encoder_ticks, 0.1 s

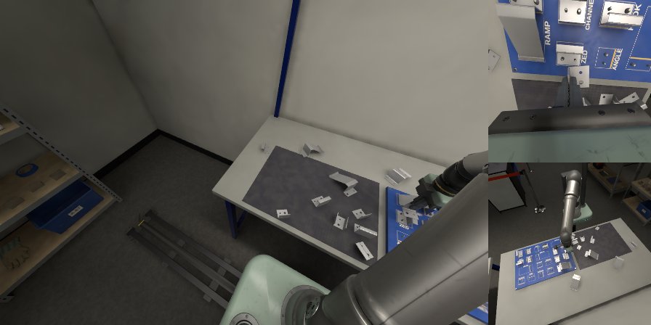R joints 16 30 -13 98 7 53 50, 517 -233 107, 0 -2 -100, -99 -16 0, 1. Torso joints 506. Base. Camera 0 187 660, 56 30 -77, 47 -88 0
2233,2386,1906,3159,2122,2650,2617,1,506,0,0,2048

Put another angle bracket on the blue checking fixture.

2298,2437,1896,3075,2144,2683,2569,0,507,0,0,2048
